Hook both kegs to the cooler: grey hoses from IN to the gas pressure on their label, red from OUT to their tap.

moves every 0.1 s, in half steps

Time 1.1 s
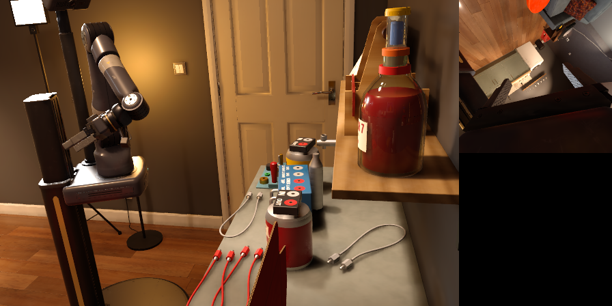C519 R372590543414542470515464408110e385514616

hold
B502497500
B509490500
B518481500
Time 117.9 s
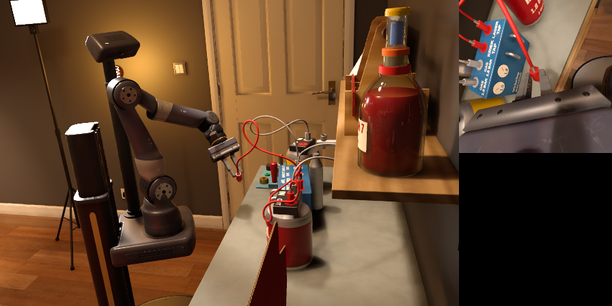C519 R496642595543572446412523459018e408558585

R542488581464478501500
R554480584467480501500
R563472580472482502500
R569464574478486500500
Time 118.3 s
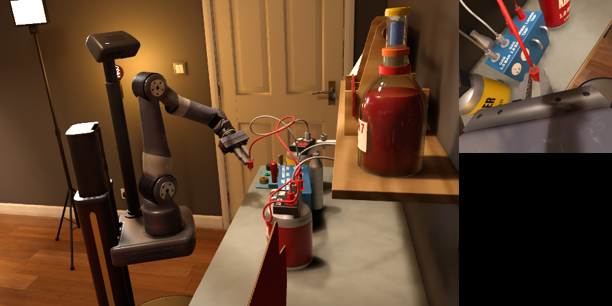C519 R509637613551559437418510443018e427557598

R573458566483490497500
R574458563486490498500
R574456560489490498500
R576454559490492497500
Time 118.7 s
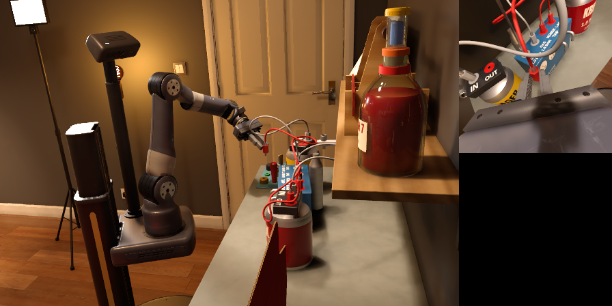C519 R525628627556552436423505437018e438559609

R577452558489494495500
R577454558489492495500
R576456549490492497500
R575462538492494499500
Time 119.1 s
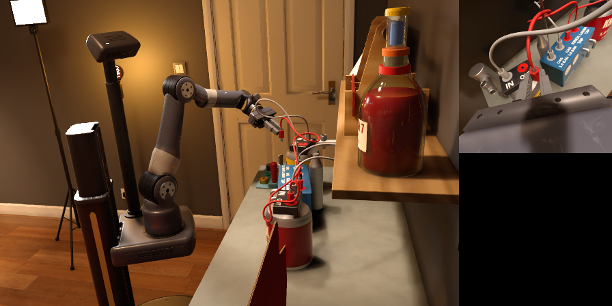C519 R542619639560546435426502433018e448564620

R574472514492496499500
R569484491493496497500
R558494471
R545500463
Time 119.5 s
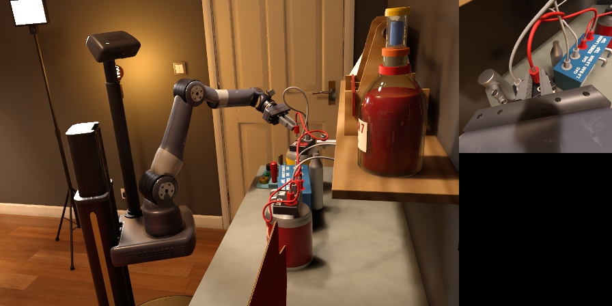C519 R556616637561544434427500432018e457569623

R532502465
R522502475
R508500487
R501500494
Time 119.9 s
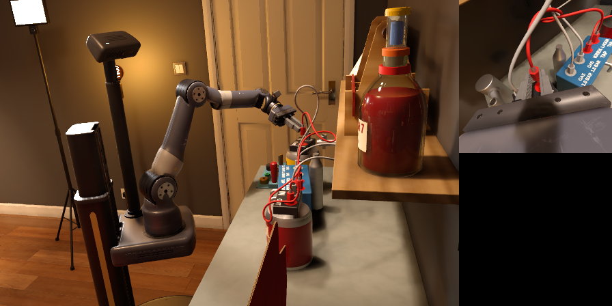C519 R560617633562544434427500431018e459569622

hold
hold
hold
hold
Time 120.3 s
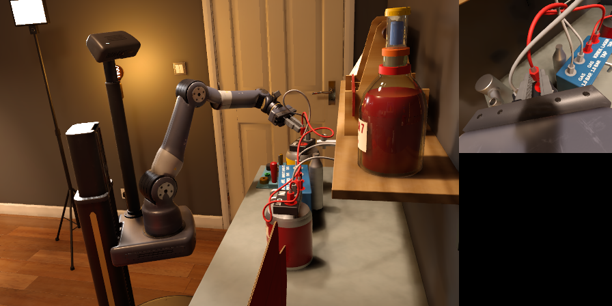C519 R560617633562544434427500431018e459569622

hold
hold
hold
R498496497
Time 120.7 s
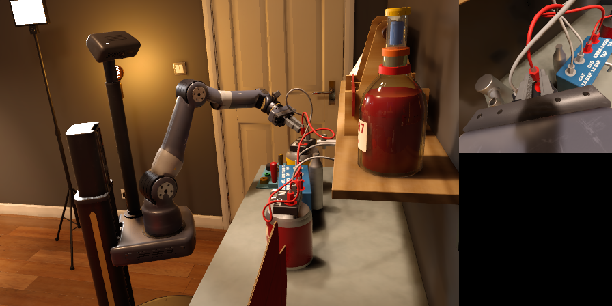C519 R560617633562544434427500431018e459569622

hold
hold
hold
R499508496498500497500
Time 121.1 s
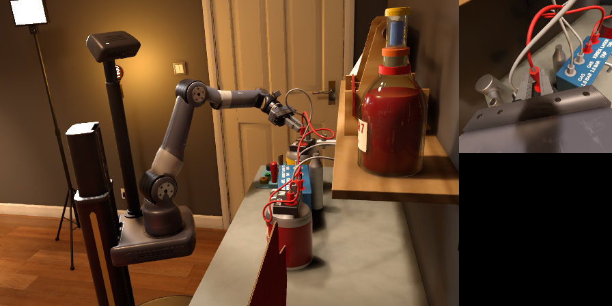C519 R560617633562543434427500432018e459569621

R499516496495498496500
R498520497
R498520497500500500500
R499516498
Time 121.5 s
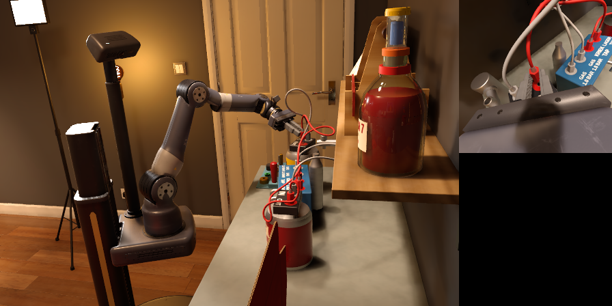C519 R560621633563541434427500431018e460570622

R499516498
R499518498
R499522498
R500524497
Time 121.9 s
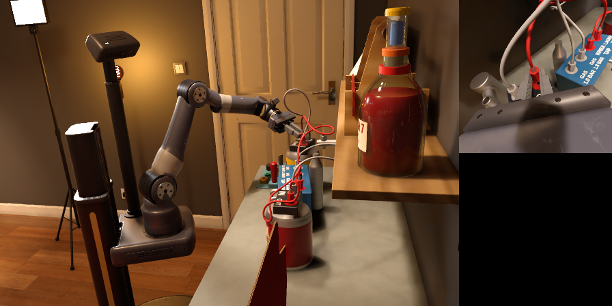C519 R560622633564538433428501431018e460570623

R500524497
hold
hold
hold
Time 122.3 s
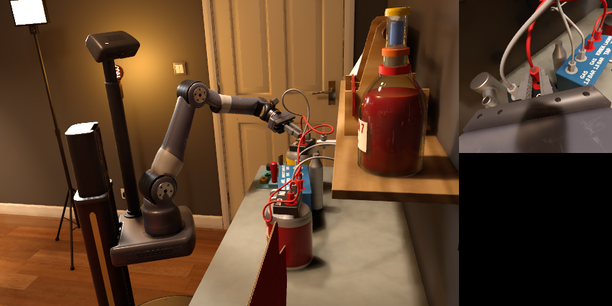C519 R560622633564538433428501431018e460570623

hold
hold
R502522496505500507500
R500510497502500503500
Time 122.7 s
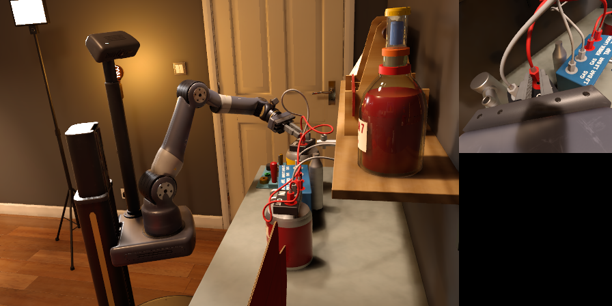C519 R560622633564538433428501431018e460570623

R498500497498500501500
R497496500500500503500
R497496500502500503500
R497500500
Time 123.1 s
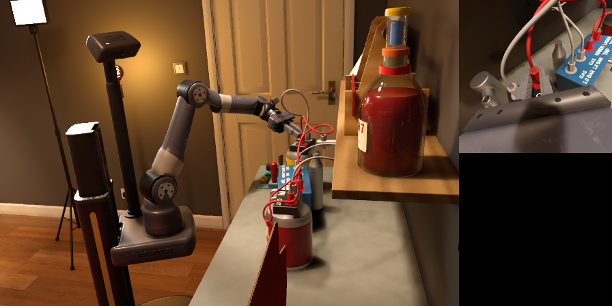C519 R560622633563539433428500431018e460570623

R499506498
R499514498
R499522498
R500524497
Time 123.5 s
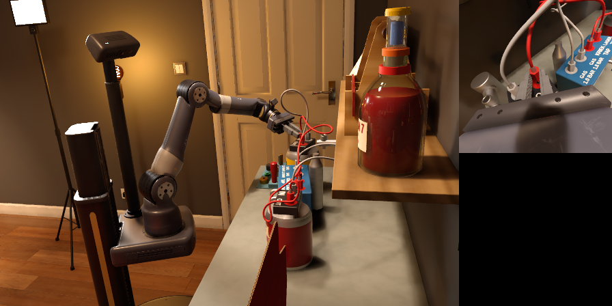C519 R559622633565536433428501431018e460570623

hold
hold
hold
hold
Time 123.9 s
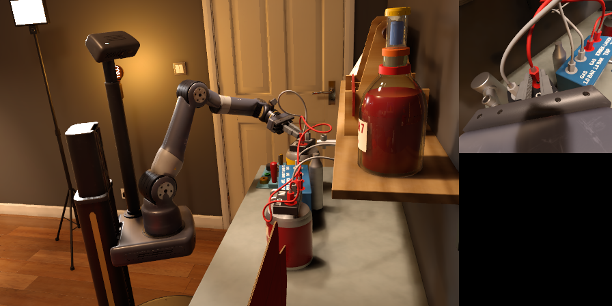C519 R559622633565535433428501431018e460571624

hold
R500512497502500503500
R500500497500500503500
R500496497507498510500
